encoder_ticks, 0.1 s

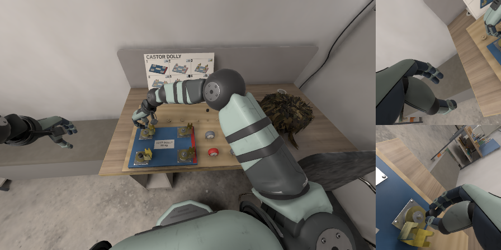R joints 120 -10 30 70 -10 -28 -49, 545 117 96, 0 0 -100, 26 97 0, 10, tips 13 27 104, 20 50 105, 5 50 105, -8 36 47. L joints 168 59 44 130 76 -7 -18, 417 303 251, 0 0 -100, -98 -18 0, 45, tips 12 -10 105, 19 -68 105, 5 -68 106, -8 -34 55. Torso joints 617. Base. Camera 127 -15 593, 60 -14 -79, -22 -97 0
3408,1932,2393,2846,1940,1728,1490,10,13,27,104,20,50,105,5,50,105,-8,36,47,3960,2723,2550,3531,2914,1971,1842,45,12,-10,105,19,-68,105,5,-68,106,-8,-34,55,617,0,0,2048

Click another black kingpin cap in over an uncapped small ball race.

3387,1926,2385,2838,1936,1738,1481,0,16,49,95,18,38,100,4,41,100,-8,36,47,3960,2723,2550,3531,2914,1971,1842,45,12,-10,104,20,-68,105,5,-68,106,-8,-34,55,617,0,0,2048
